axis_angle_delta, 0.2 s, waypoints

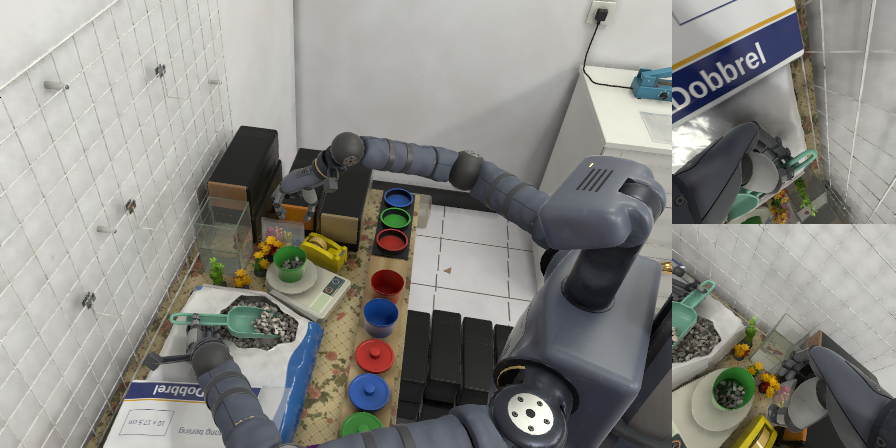R 677 -113 188, 4 4 -100, 93 37 5, 44, tips 15 18 124, 24 76 125, 6 76 125, -10 40 66, -22 39 60. L 727 205 94, 69 -72 -7, -11 -20 97, 0, tips 14 -38 124, 22 -52 125, 3 -50 126, -13 -50 122, -28 -50 110. Base. Camera 125 691 1044, 36 -65 -67, -86 -50 3

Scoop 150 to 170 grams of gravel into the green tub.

right position: 0.0 0.0 0.0; gripper: 4.4; thumb: 0.0 0.0 0.0; index: 0.0 0.0 0.0; middle: 0.0 0.0 0.0; ring: 0.0 0.0 0.0; little: 0.0 0.0 0.0
left position: -0.5 1.2 -0.3; rotation: -0.53 0.74 0.42 8.3; thumb: -0.1 -3.0 -1.4; index: -0.3 1.6 -0.7; middle: 0.1 0.7 -0.4; ring: 0.1 0.7 -0.3; little: 0.2 0.3 -0.1
base: 0.0 0.0 0.0
